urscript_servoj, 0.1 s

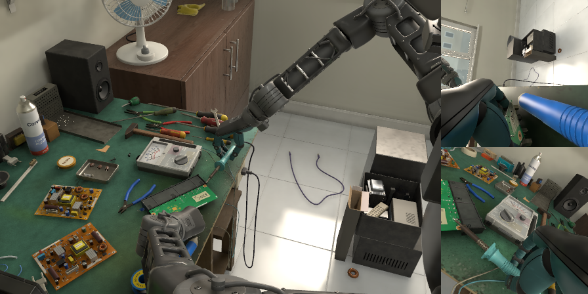R joints -54 124 23 109 54 -25 73, 549 -335 785, -1 6 -100, 100 5 -1, 10, tips 17 38 122, 20 63 125, 4 62 125, -13 60 121. L joints 93 21 -124 79 -11 27 39, 578 -40 765, 51 -39 -77, 60 80 -1, 35, tips 15 -12 124, 15 -80 125, 6 -44 73, -10 -40 65. Torso joints 235. Base. Camera 279 563 1538, 25 -75 -61, -95 -32 2
servoj([-0.9403, 2.1599, 0.3954, 1.9005, 0.9429, -0.4296, 1.2826]) # right
rq_move(228) # right
set_thumb([0.017, 0.038, 0.122]) # right
set_index([0.020, 0.063, 0.125]) # right
set_middle([0.004, 0.062, 0.125]) # right
set_ring([-0.013, 0.060, 0.121]) # right
servoj([1.6158, 0.3649, -2.1654, 1.3835, -0.1957, 0.4629, 0.6746]) # left
rq_move(163) # left
set_thumb([0.015, -0.012, 0.124]) # left
set_index([0.015, -0.080, 0.125]) # left
set_middle([0.006, -0.044, 0.073]) # left
set_ring([-0.010, -0.040, 0.065]) # left
set_torso([0.235])
set_base([0.000, 0.000, 0.0000])

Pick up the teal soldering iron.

servoj([-0.7415, 2.1679, 0.2525, 1.9397, 1.1395, -0.3855, 1.0712]) # right
rq_move(255) # right
set_thumb([0.016, 0.061, 0.111]) # right
set_index([0.020, 0.046, 0.118]) # right
set_middle([0.004, 0.054, 0.121]) # right
set_ring([-0.013, 0.057, 0.120]) # right
servoj([1.6169, 0.3643, -2.1666, 1.3848, -0.1960, 0.4613, 0.6756]) # left
rq_move(170) # left
set_thumb([0.014, -0.015, 0.124]) # left
set_index([0.015, -0.079, 0.125]) # left
